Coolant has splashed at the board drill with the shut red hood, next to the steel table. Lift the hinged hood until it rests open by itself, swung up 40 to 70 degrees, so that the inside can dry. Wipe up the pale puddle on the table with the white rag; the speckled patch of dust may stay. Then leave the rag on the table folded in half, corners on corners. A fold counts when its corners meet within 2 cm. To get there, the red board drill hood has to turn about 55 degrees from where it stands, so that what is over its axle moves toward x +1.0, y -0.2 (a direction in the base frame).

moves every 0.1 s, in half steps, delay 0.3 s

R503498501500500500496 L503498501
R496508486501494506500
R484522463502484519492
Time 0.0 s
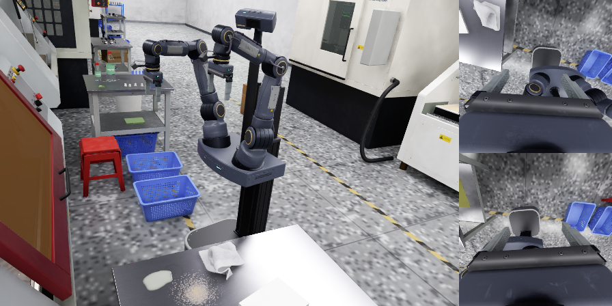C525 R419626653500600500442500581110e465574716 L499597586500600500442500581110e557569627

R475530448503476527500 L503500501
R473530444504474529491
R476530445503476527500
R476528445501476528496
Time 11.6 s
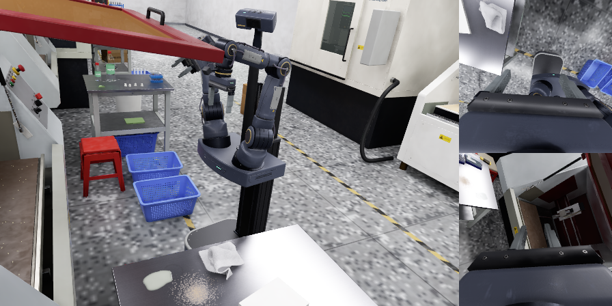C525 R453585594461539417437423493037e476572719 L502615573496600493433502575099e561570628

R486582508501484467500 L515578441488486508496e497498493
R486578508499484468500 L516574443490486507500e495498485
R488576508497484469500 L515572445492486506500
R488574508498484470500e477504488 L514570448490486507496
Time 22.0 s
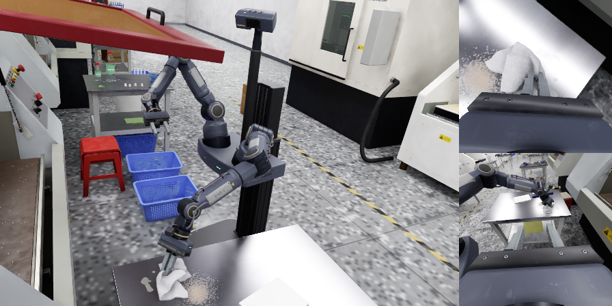C525 R440650600541534415410500457046e444584708 L460723473472584453414500550008e539645540

L507498516
L542498497
L568498481
L575498477
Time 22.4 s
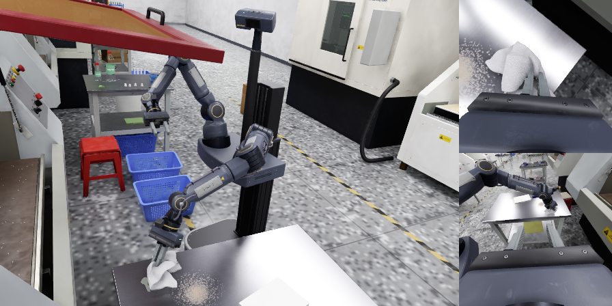C525 R440650600541534415410500457046e444584708 L456723479472584453414500550008e536642541

L567498483
L544500496
L505500517e509498500
L469498538e483498501
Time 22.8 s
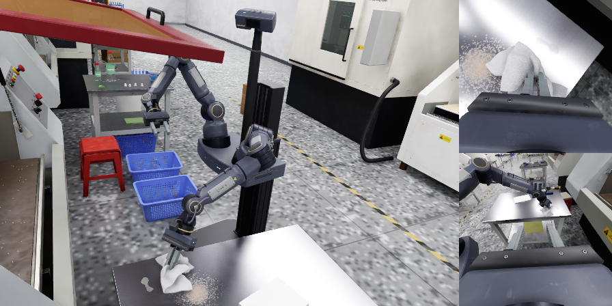C525 R440650600541534415410500457046e444584708 L472723474472584453414500551008e547639540

L447498552
L440496557
L446484555
L457468552
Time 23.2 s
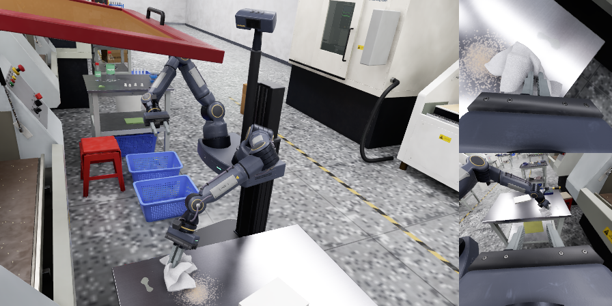C525 R440650600541534415410500457046e444584708 L465723482472584453414500550008e545637541

L475442546e496462511
L494418540e515448513
L504406544502504499500e525438517
L508406551505508496500e527438521
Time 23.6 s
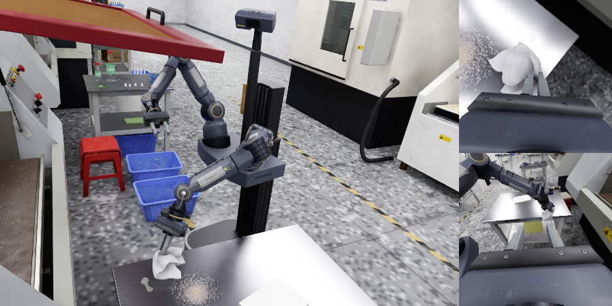C525 R440650600541534415410500457046e444584708 L457716492472584453414500550008e540631543

L512414561508512492500e528442523
L513416569508516492500e531444526
L515420572509518491500
L514420577511518491500
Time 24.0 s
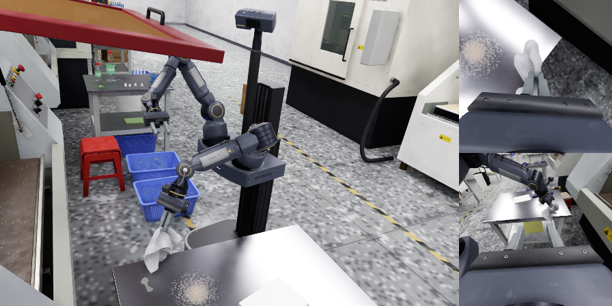C525 R440650600541534415410500457046e444584708 L459696503473586456416501554008e545617547

L514420577509518491500
L514420577509518491500
L515422574511518491500e522466525
L515422574511518491500e521470523
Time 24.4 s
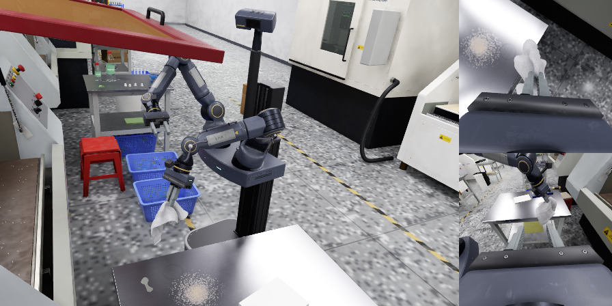C525 R440650600541534415410500457046e444584708 L462679519473590465424502564008e552604554

L516420576511518491500e519468529
L515420579511518491500e514468531
L514420577510518493500e511472530
L514422575510518493500
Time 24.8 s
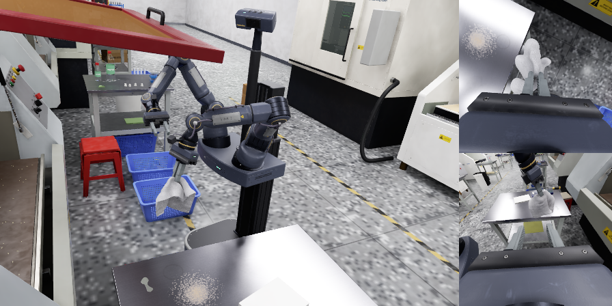C525 R440650600541534415410500457046e444584708 L466660537476594477433502575008e556596561

L511448550508512494500
L504478520
hold
L500498500500502500500
